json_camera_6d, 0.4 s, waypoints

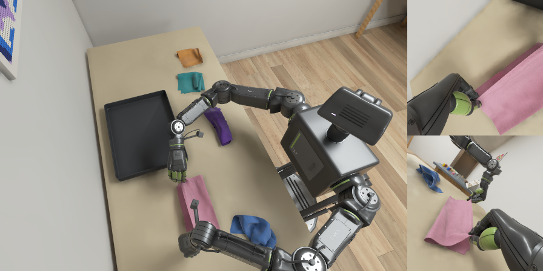R -91 189 1053, 0 86 51, 11 51 -85, 0, tips 13 40 125, 22 49 125, 4 47 126, -13 47 122, -27 49 110. L -24 391 928, 37 37 85, 90 -36 -24, 0, tips 15 -39 125, 20 -51 126, 3 -47 125, -13 -47 122, -28 -49 109. Base. Camera 1835, 0 -52 -85
{"right": {"position": [-0.091, 0.189, 1.053], "rotation": [0.993, -0.057, 0.100, 0.115, 0.508, -0.854], "gripper": 0.000, "thumb": [0.013, 0.040, 0.125], "index": [0.022, 0.049, 0.125], "middle": [0.004, 0.047, 0.126], "ring": [-0.013, 0.047, 0.122], "little": [-0.027, 0.049, 0.110]}, "left": {"position": [-0.024, 0.391, 0.928], "rotation": [-0.224, -0.855, 0.467, 0.900, -0.365, -0.237], "gripper": 0.000, "thumb": [0.015, -0.039, 0.125], "index": [0.020, -0.051, 0.126], "middle": [0.003, -0.047, 0.125], "ring": [-0.013, -0.047, 0.122], "little": [-0.028, -0.049, 0.109]}, "base": [0.000, 0.000, 0.000]}

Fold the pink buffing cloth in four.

{"right": {"position": [-0.097, 0.196, 1.064], "rotation": [0.996, -0.064, 0.054, 0.078, 0.491, -0.867], "gripper": 0.001, "thumb": [0.017, 0.060, 0.117], "index": [0.020, 0.037, 0.121], "middle": [0.005, 0.042, 0.123], "ring": [-0.013, 0.048, 0.122], "little": [-0.027, 0.049, 0.110]}, "left": {"position": [-0.029, 0.400, 0.940], "rotation": [-0.226, -0.859, 0.459, 0.885, -0.377, -0.271], "gripper": 0.000, "thumb": [0.017, -0.059, 0.117], "index": [0.019, -0.039, 0.122], "middle": [0.004, -0.042, 0.123], "ring": [-0.013, -0.047, 0.122], "little": [-0.028, -0.049, 0.109]}, "base": [0.000, 0.000, 0.000]}
